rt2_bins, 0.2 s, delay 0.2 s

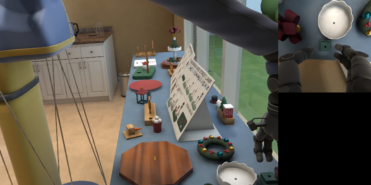R 905 -552 80, -1 0 -100, 0 100 0, 62, tips 0 -43 176, 15 41 178, -15 42 178. Base. Camera 551 -1171 570, -4 94 -35, 100 2 -8

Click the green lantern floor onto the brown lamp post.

0 129 129 111 128 128 130 168 128 130 128 128 126 128 128 126 128 128 128 128
